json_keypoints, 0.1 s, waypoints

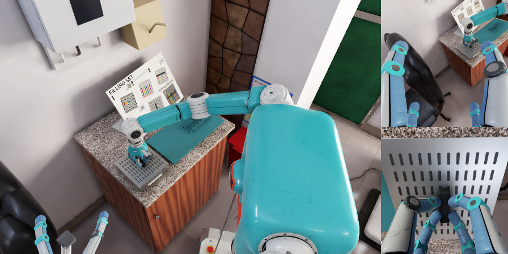R 555 -174 833, -1 0 -100, 98 21 -1, 20, tips 0 -16 122, 17 0 122, 0 17 123, -16 0 122. L 442 330 1300, 47 -71 -52, -62 -69 38, 126, tips 0 73 123, 73 0 123, 0 -73 123, -73 0 123. Base. Camera 202 442 1792, 13 -66 -74, -98 -21 1
{"right": {"points": [556.0, -173.8, 953.3, 535.1, -178.1, 833.5, 574.1, -169.6, 833.0], "thumb": [0.0, -16.3, 122.0], "index": [16.6, 0.0, 122.3], "middle": [0.0, 16.9, 123.0], "ring": [-16.3, 0.0, 122.5]}, "left": {"points": [385.2, 414.8, 1362.7, 396.9, 279.2, 1327.8, 487.2, 379.9, 1272.6], "thumb": [0.0, 72.7, 123.1], "index": [72.8, 0.0, 123.1], "middle": [0.0, -72.8, 123.1], "ring": [-72.8, 0.0, 123.1]}, "base": [0.0, 0.0, 0.000]}

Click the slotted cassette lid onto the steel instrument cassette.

{"right": {"points": [554.7, -174.1, 948.8, 541.7, -177.1, 828.9, 566.0, -171.4, 828.7], "thumb": [0.0, 3.3, 110.2], "index": [-11.7, 0.0, 102.7], "middle": [0.0, -13.0, 102.0], "ring": [12.6, 0.0, 102.5]}, "left": {"points": [384.4, 415.0, 1362.5, 396.1, 279.3, 1327.7, 486.3, 380.0, 1272.3]}, "base": [-0.7, -0.1, 0.000]}
